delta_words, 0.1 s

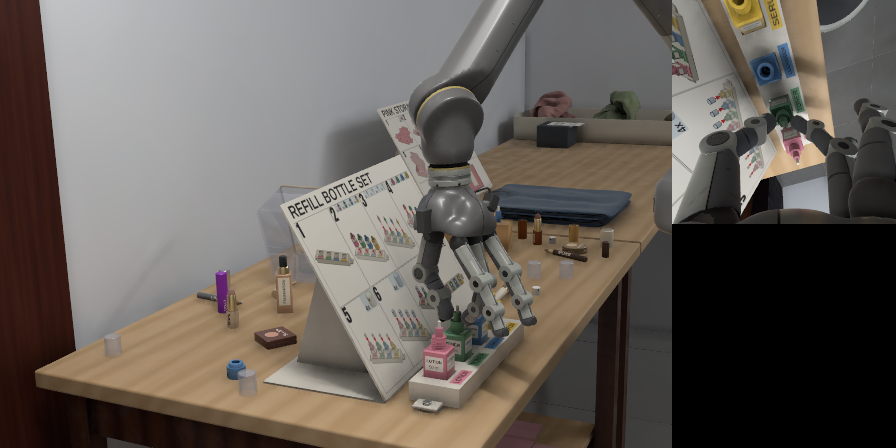R 157 441 1289, 5 100 -5, 67 -7 -74, 19, tips 0 -23 176, 30 99 174, 0 19 178, -30 100 174. Base. Camera 543, -1 24 97, 100 3 0

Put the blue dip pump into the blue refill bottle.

R right 0 open 5t500498500i500517489m500503500r500516490 B500500500
